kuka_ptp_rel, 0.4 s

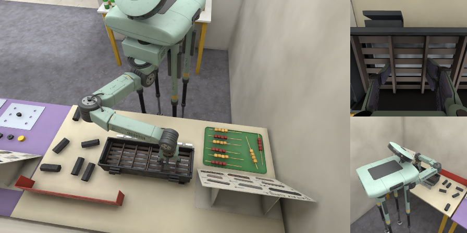R joints 13 104 -90 111 -77 85 81, 565 315 83, 0 0 -100, 27 -96 0, 76. Torso joints 605. Base. Camera 864 457 985, -52 -21 -83, -40 92 2

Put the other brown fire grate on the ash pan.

PTP_REL {A1 -0.05, A2 -0.10, A3 -0.22, A4 0.00, A5 -0.14, A6 -0.12, A7 0.00}
GRIP(100.7)
